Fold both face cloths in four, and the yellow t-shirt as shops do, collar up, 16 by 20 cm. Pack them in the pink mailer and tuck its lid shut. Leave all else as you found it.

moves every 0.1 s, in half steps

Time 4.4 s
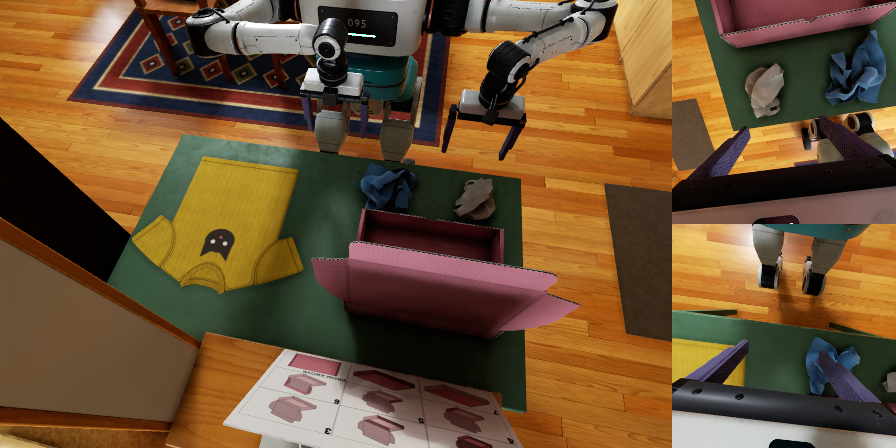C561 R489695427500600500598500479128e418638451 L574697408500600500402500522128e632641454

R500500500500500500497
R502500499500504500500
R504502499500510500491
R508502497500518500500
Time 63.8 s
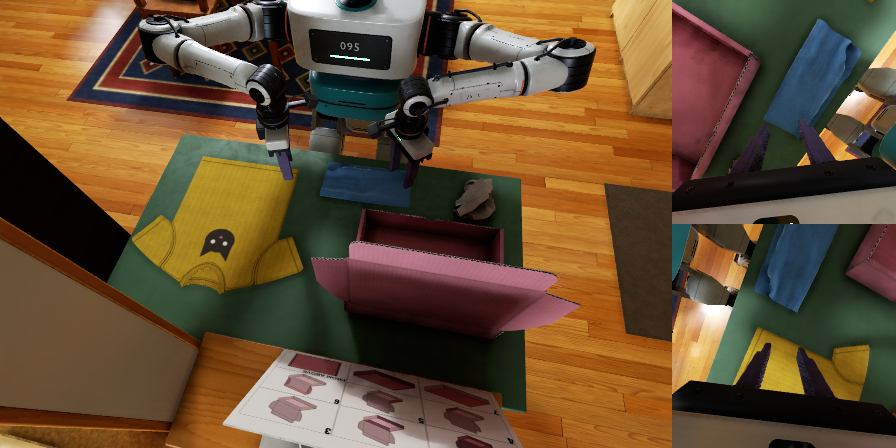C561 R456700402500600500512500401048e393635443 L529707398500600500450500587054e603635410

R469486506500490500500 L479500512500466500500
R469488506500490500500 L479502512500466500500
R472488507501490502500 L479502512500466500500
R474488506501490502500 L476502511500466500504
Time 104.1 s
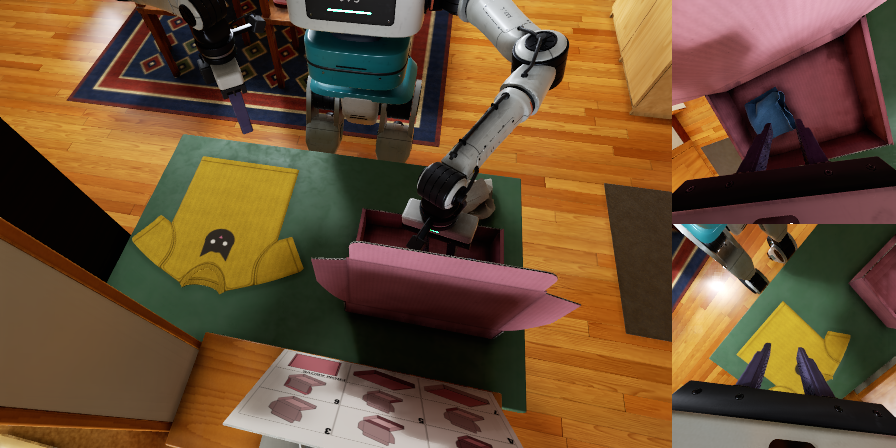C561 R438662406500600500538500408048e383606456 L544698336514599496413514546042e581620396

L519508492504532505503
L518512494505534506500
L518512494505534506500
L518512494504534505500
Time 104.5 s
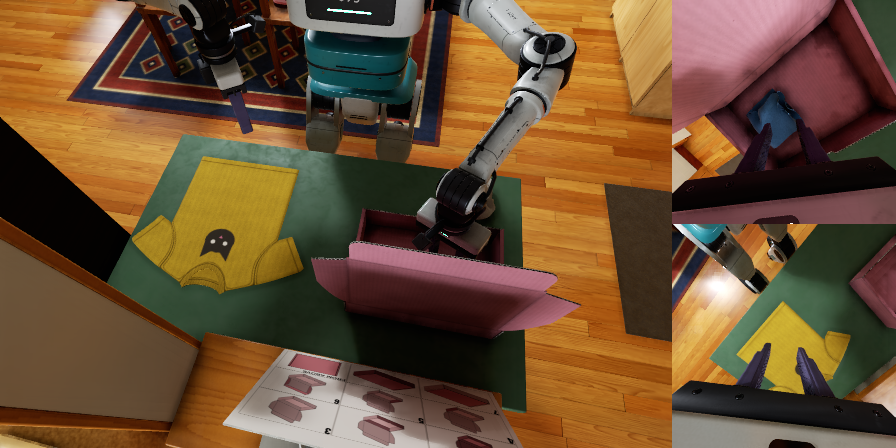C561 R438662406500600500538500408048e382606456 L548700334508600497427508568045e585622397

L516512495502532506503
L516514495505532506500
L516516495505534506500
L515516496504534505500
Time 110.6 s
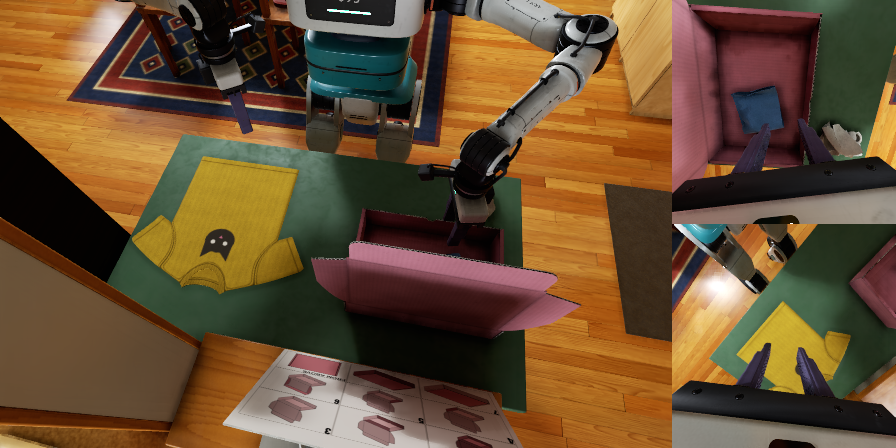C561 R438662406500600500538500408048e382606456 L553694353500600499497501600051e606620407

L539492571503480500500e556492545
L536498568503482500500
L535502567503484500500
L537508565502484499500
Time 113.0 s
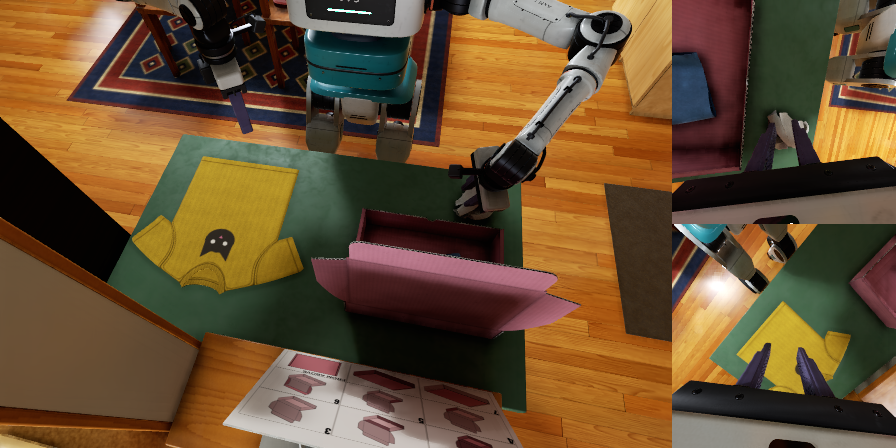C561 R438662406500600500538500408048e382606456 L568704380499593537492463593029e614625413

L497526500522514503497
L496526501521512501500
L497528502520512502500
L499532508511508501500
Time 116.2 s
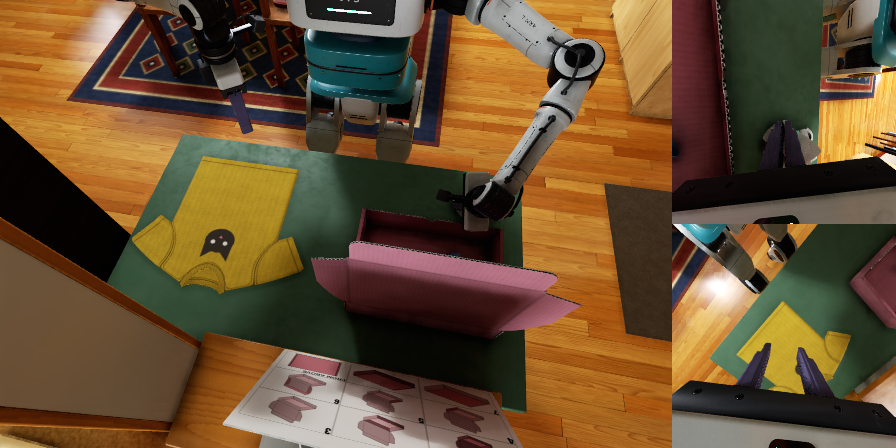C561 R438662406500600500538500408048e382606456 L567721387502585553503447585005e606634407

hold
hold
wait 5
R503502500502502496500 L498490501494502499500
R507504499504506492500 L497476500490504500500
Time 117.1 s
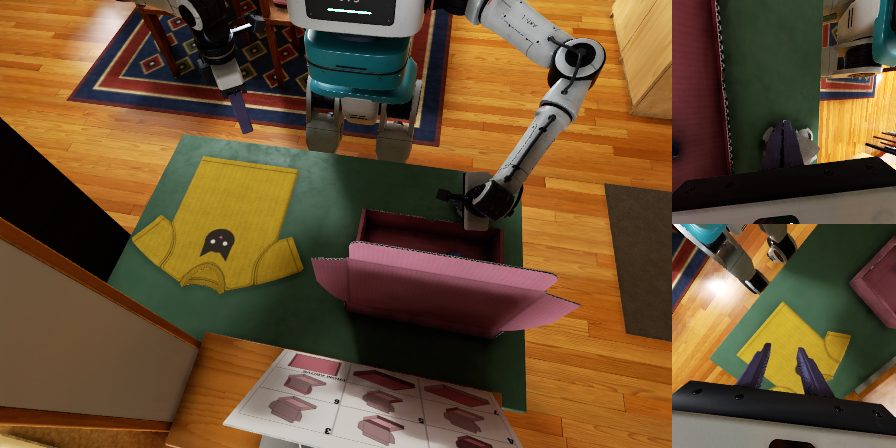C561 R438662406501600500538500407048e382606456 L567720387502585552504448585002e607633407

R514506502504510486500 L494458499483504501500
R521508501506512482500 L492446499476506501500
R523510500507514479500 L490438500477506503500
R523514500505514478500 L490438503480506503500
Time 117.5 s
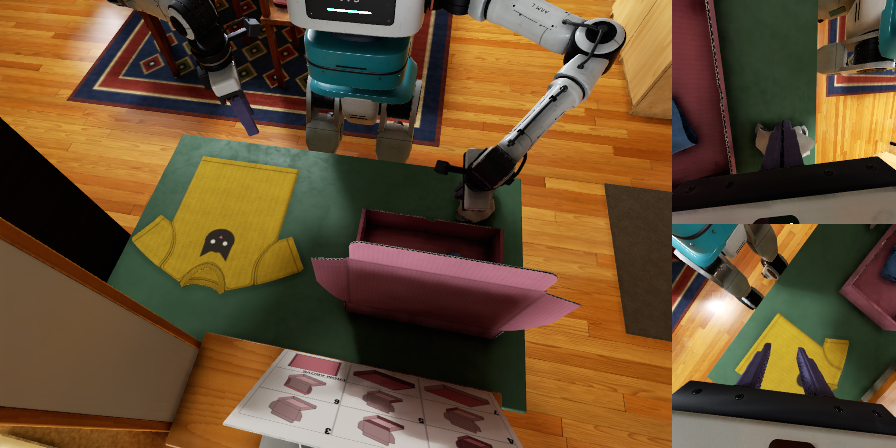C561 R442664406514599504529500404048e381609456 L566709387503593537508463592002e615627413

R526514500504514479500 L487440503484504505500
R527516502504514479500 L482440504488504507500
R530516499503514478500 L481438505490504510500e515476519
R531518501503514478500 L478438505489504509500
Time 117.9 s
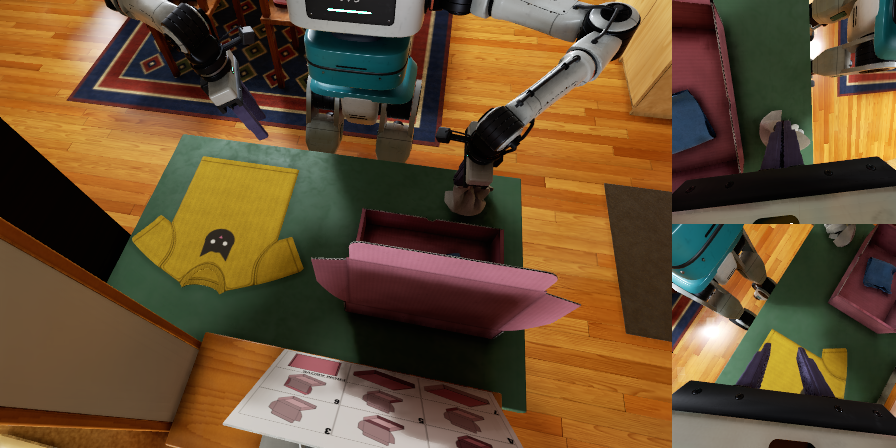C561 R448667406530595505519499402048e378614459 L562696388499596526513474596002e620622419

R531518501503514478500 L474440506489504509500
R531518501503514478500 L475440507489502509500
R533518500503514478500 L475440507489502509500
R533518500503514478500e490518516 L474440506489504509500
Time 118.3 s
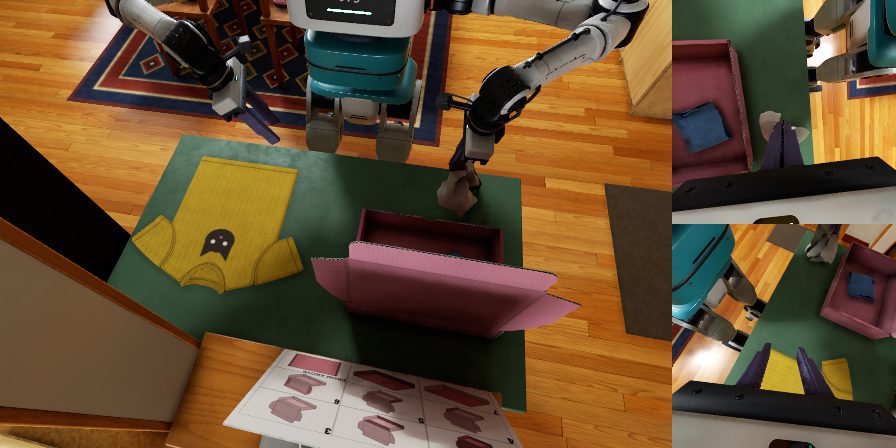C561 R455671406546589503508499400048e376620461 L557682389493598517516484597002e622619422

R533518500501514479500 L472440504489504509500
R533518500501512479500 L472440507492504509500
R533518500500512477500 L472440507493502508500
R533516500500512477500 L471440505496502508500e493476498
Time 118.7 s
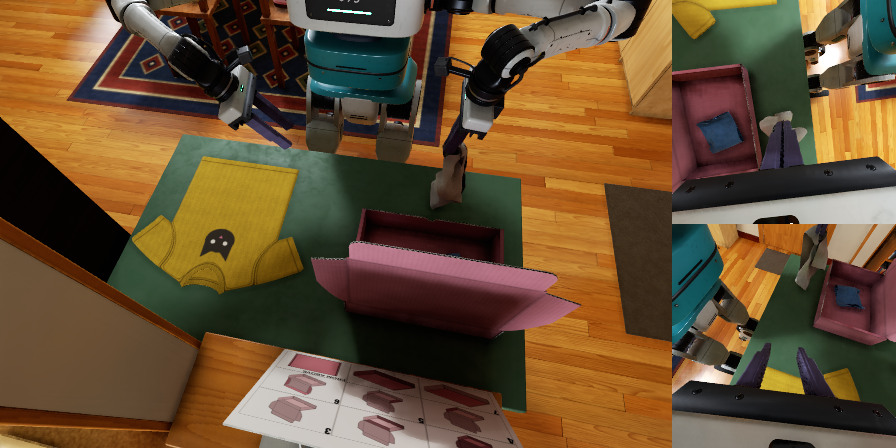C561 R462675406560580499498499400048e374624465 L551669390487599510519492598002e622616423

R533516500498512478500 L471440505498502507500e492474496
R534518498495510478500 L472442507498500507500e489474496
R534518498497510477500 L472442507498500507500e488478494
R536516500497510477500 L471442505498500507500
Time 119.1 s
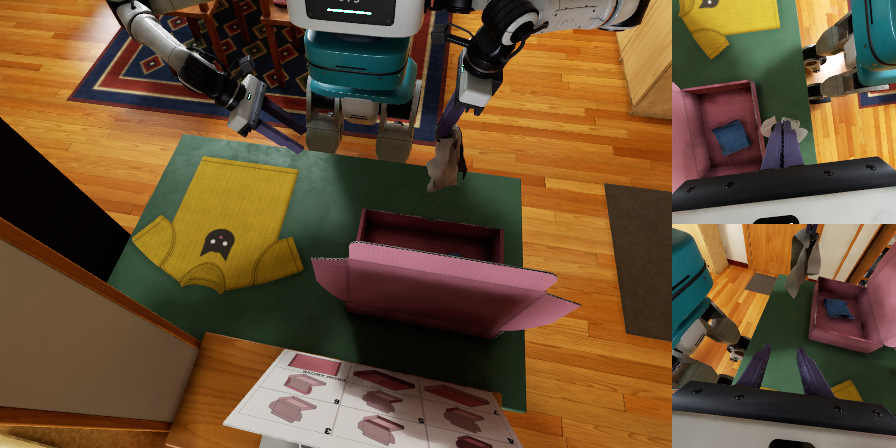C561 R470679406572569492490499401048e372630468 L545656392482598508520495598002e619610422

R536516500497510477500 L468442505496502508500
R536518500498510478500 L469442506496502508500
R532516498498510481500 L472446507498500507500
R530514499496508482500 L474454506499500506500
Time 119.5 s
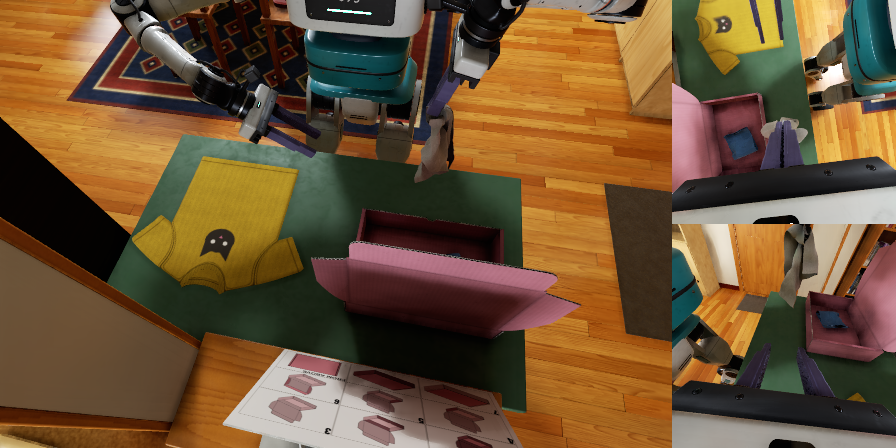C561 R478683406581556485482499402048e372636470 L538643393477597506521499598002e616606420

R522510498497506487500 L480466503498500504500
R514506499498504491500 L487478503
R507502499499502496500 L494490502
hold
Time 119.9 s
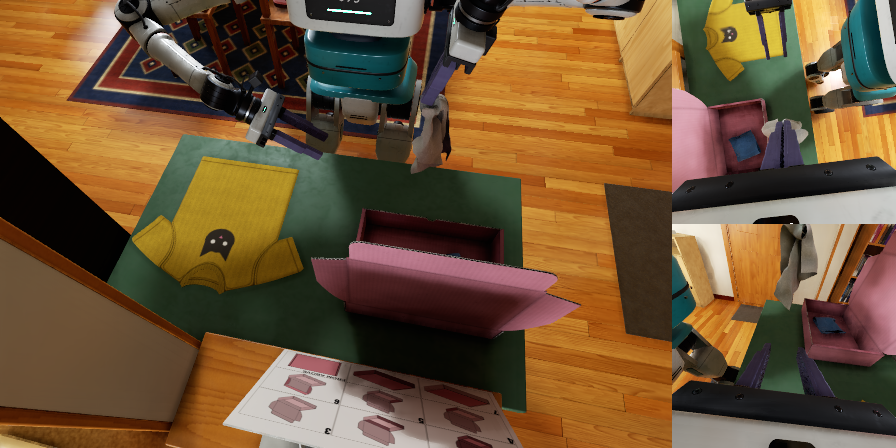C561 R481684405585550481479499402048e372639471 L535638394475597505521500598002e614603419

R500500500
hold
hold
hold
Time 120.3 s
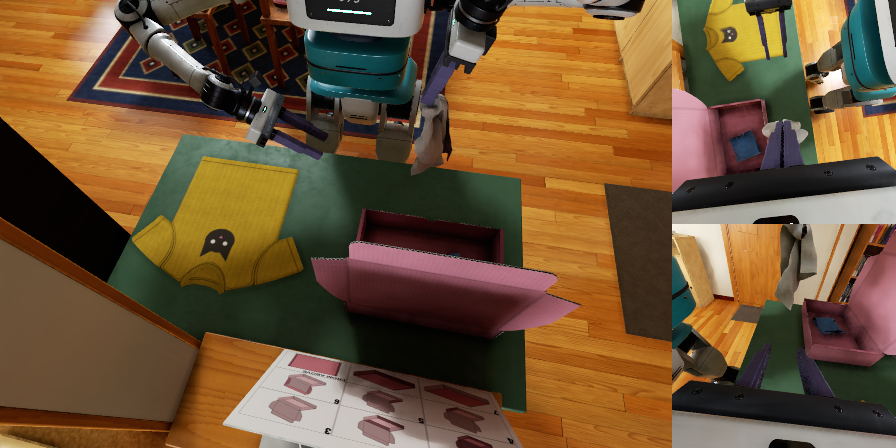C561 R481684405585550481479499402048e372639471 L535638394475597505521500598002e614603419

hold
hold
hold
hold
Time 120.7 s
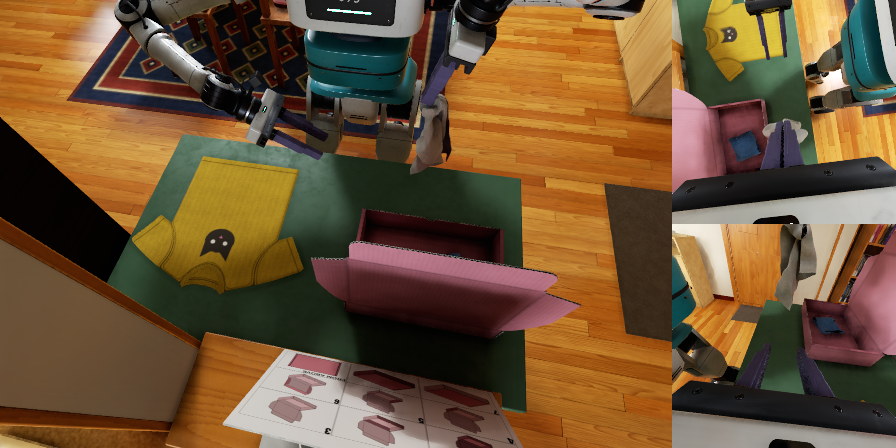C561 R481684405585550481479499402048e372639471 L535638394475597505521500598002e614603419

hold
hold
hold
hold
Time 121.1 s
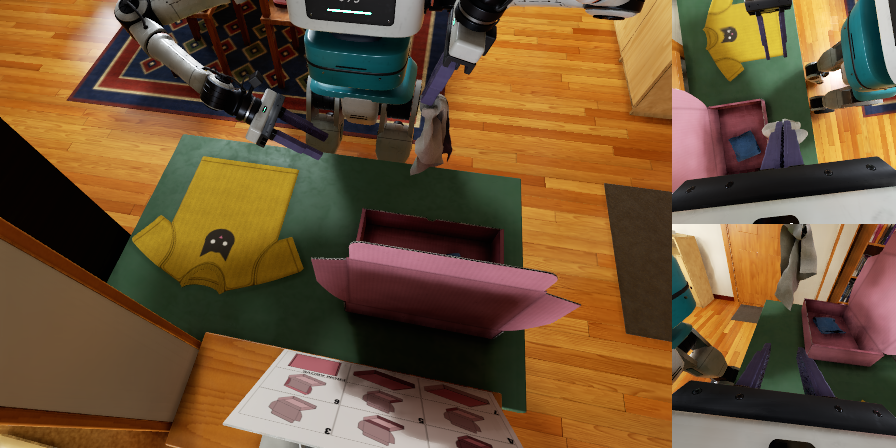C561 R481684405585550481479499402048e372639471 L535638394475597505521500598002e614603419

hold
hold
hold
hold
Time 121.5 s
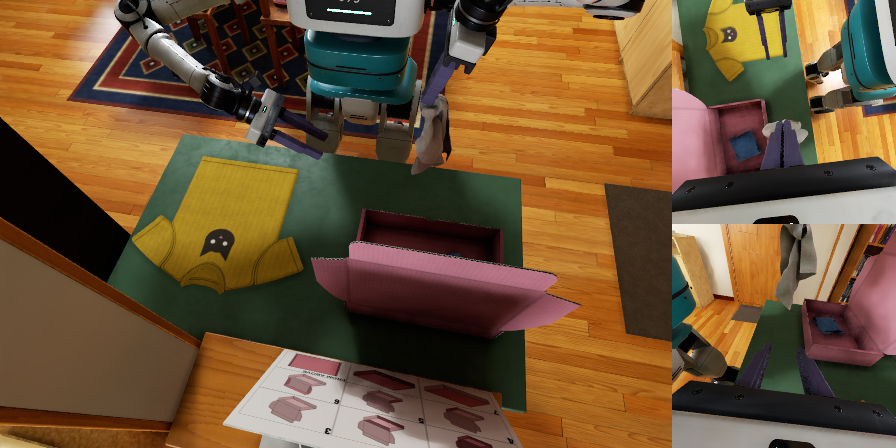C561 R481684405585550481479499402048e372639471 L535638394475597505521500598002e614603419

hold
hold
hold
hold
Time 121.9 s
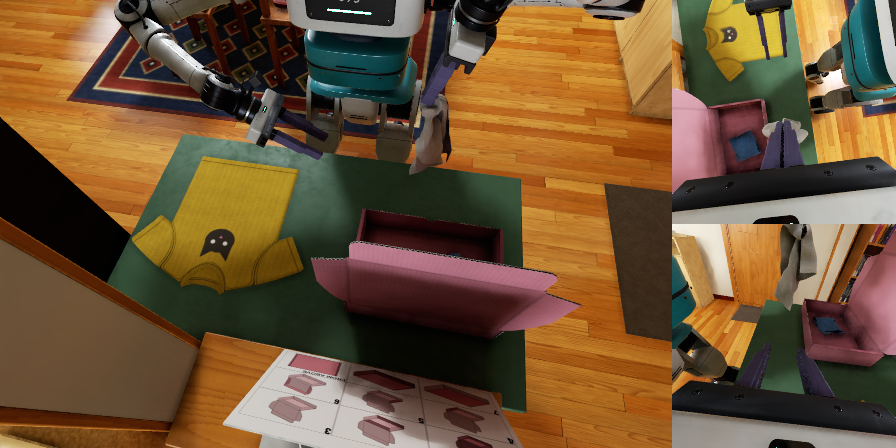C561 R481684405585550481479499402048e372639471 L535638394475597505521500598002e614603419

R504502499500502497503 L499500498498498501500
R509504498499504493505 L498498497498496501500
R518506496497504490500 L498498497500492500500
R523508494496506485500 L495498497500488500500
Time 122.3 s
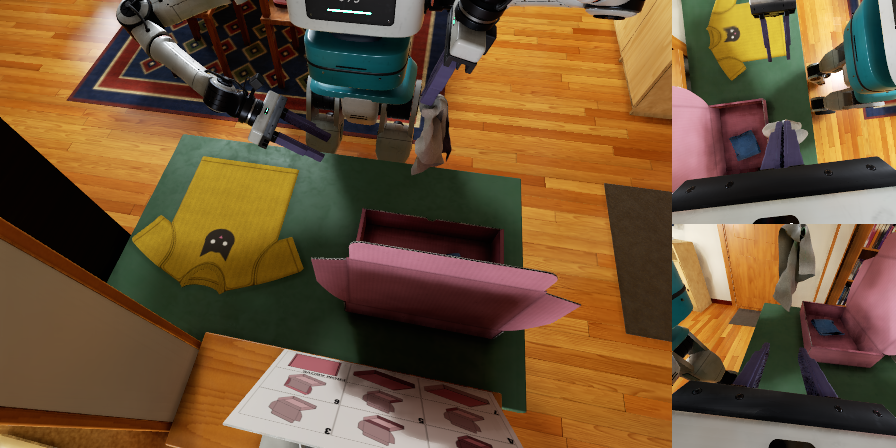C561 R483685405586546479477499403053e372641471 L534638394475597504518500598002e614603419

R525508493496506482500 L493498495500486500500
R525508493495506484504 L493498495500486500500e501490504
R528508493495508484500 L495498497500484500500
R529508492496508482500 L495498497500486500500
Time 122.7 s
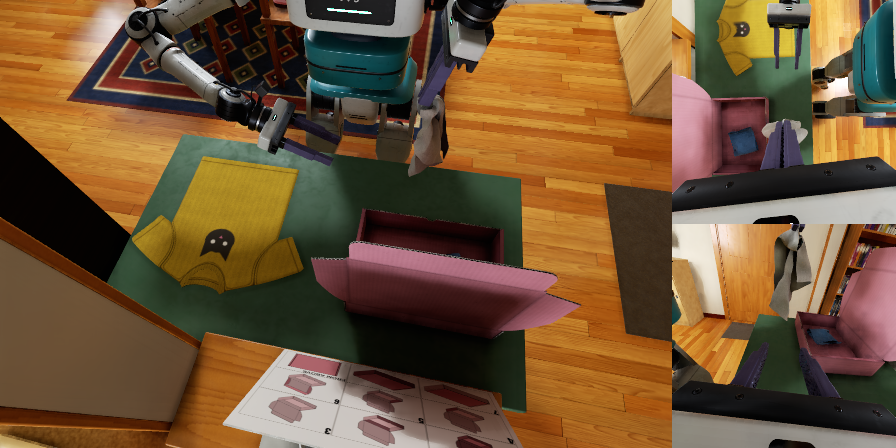C561 R489687404590534474472500404057e374649471 L533637393475597502507500600002e614601419

R528506490496508482500 L495498497498486501500
R528506490495508484503 L493496495500486503500
R531506494495508484500 L495496497501484502500
R532504492495506484500 L495496497500484500500
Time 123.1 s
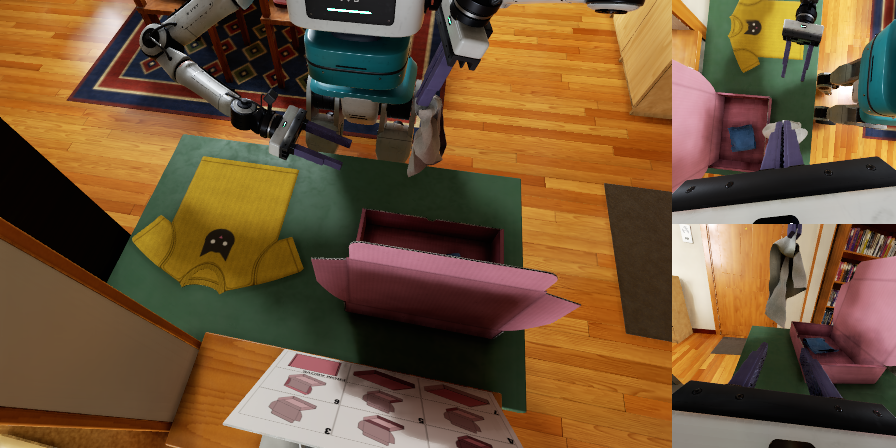C561 R496688402592521467467500406060e378660472 L532637392473596499495500600002e613601420

R533504490493506485500 L495498497500482500500
R534504491493508485500 L493498498500482500500
R535504493494508482500 L492498496500482500500
R534506491494508482500 L492496496500482500500
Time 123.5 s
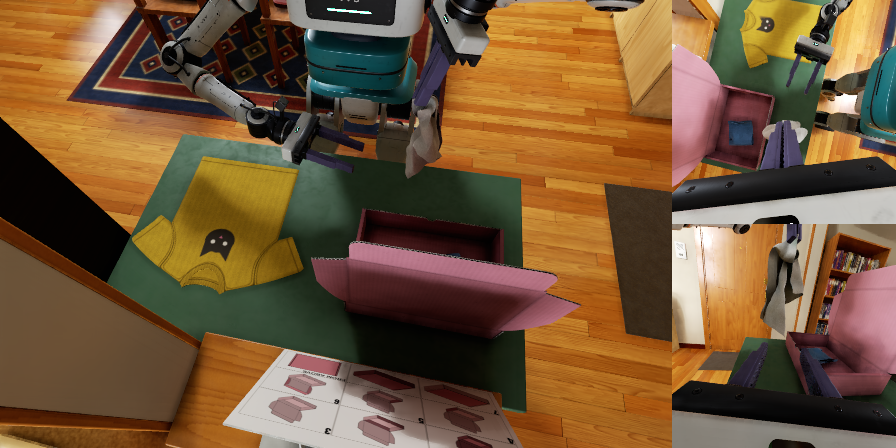C561 R503689400592508462462500408060e385674475 L530636391474596495482500598002e613600420

R533504490494508487500 L495496497500484500500
R528502490496506488500 L495498497500486500500
R521502494495504491500 L496498498500488500500
R515502496498504494500 L497498500
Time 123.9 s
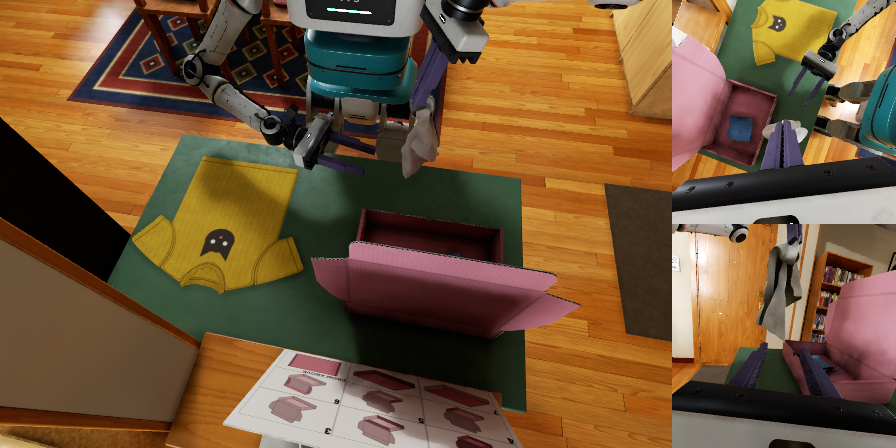C561 R509690398591498458458500409060e394685478 L529636390475596492471500596002e612598419

L497498500500498500500
L500500500500498500500
hold
hold
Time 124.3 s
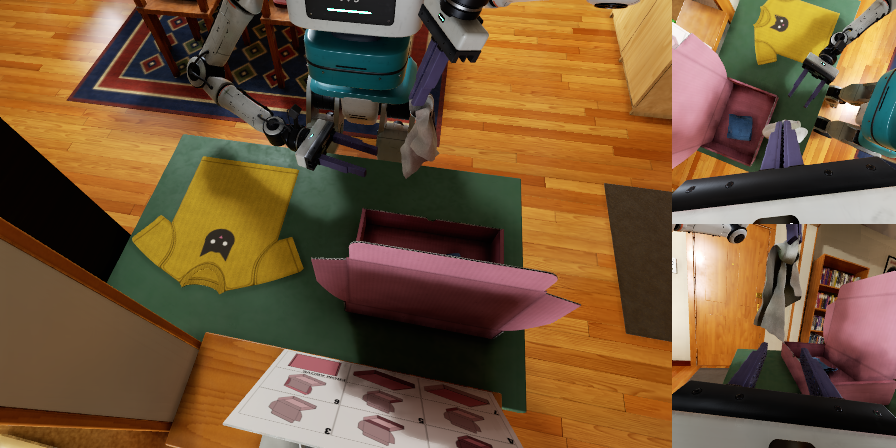C561 R510690397590497457457501410060e395686478 L529636390475596492470500595002e612598419

hold
hold
hold
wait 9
R502490499499500498497
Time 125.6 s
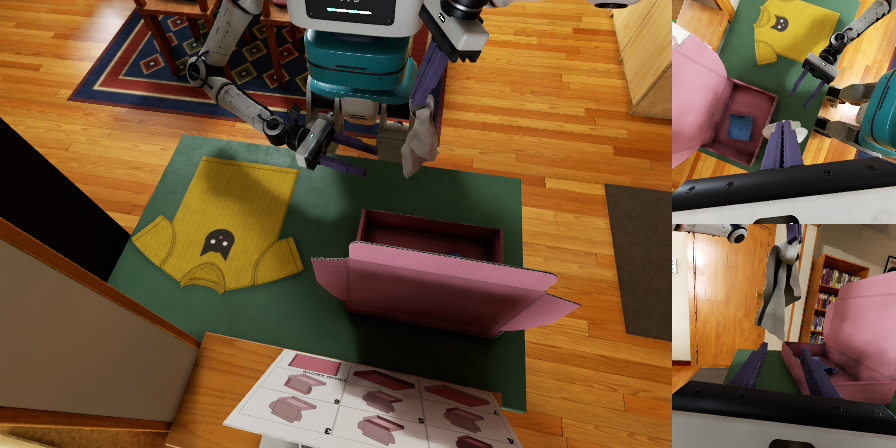C561 R510690397590497457457501410060e395686478 L529636390475596492470500595002e612598419

R500478497499502498490
R502460493
R505448491498504501483
R508444491498506501500
